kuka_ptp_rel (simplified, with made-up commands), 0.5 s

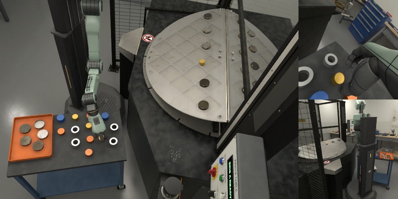R joints 65 15 95 13 -76 -20, 386 -500 810, 0 0 -100, 72 -69 0, 62, tips 20 16 149, 31 96 150, 8 96 150, -13 48 79. Torso joints 624. Base. Camera 842 -1142 2292, -15 56 -81, 92 39 9

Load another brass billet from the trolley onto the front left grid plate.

PTP_REL {A1 0.05, A2 -0.76, A3 -3.87, A4 0.33, A5 4.51, A6 -1.11}
GRIP(50.6)
SET_thumb({thumb_x 0.0, thumb_y 6.0, thumb_z 0.0})
SET_index({index_x 0.3, index_y -5.1, index_z -0.4})
SET_middle({middle_x 0.0, middle_y -5.0, middle_z -0.4})
